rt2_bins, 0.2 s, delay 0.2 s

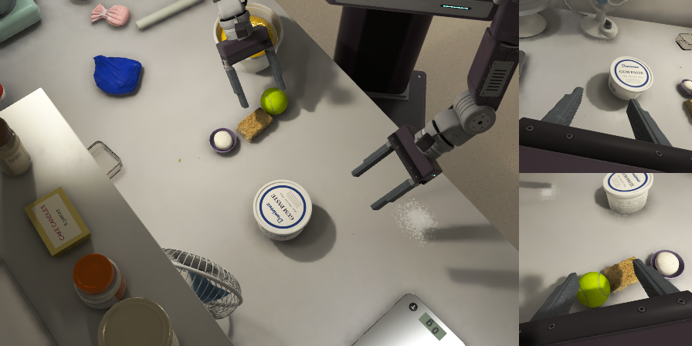R 313 -305 852, 56 41 -72, 61 -80 1, 86. L 550 -56 919, 41 -65 -64, -84 -54 0, 71. Camera 1149 -216 2232, -42 -5 -91, -13 99 1

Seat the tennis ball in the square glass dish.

0 125 134 113 123 136 112 62 128 128 128 128 128 128 90
